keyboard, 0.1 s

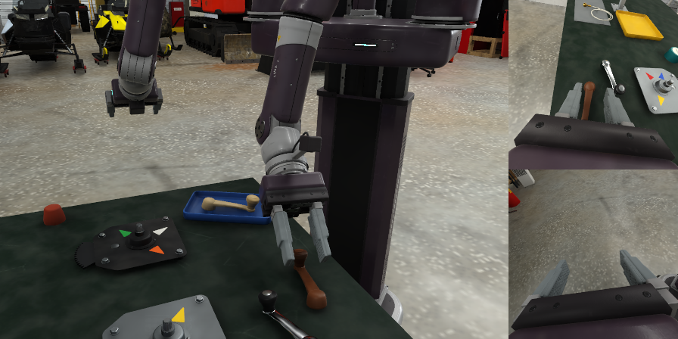R -295 260 1002, -29 58 76, 94 2 35, 94. L 76 341 504, 15 57 -80, -98 -1 -19, 42. Camera 400, 0 39 92, 100 -1 0

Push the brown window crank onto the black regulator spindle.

L> d1 f2 s1
